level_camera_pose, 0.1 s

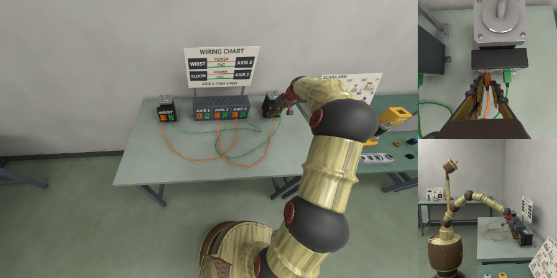R 418 630 676, -2 95 32, 100 0 6, 19. Camera 702, 0 80 60, 100 0 0
R605657419498595532600500506019

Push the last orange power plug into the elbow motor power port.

R604657421498594534600500506000
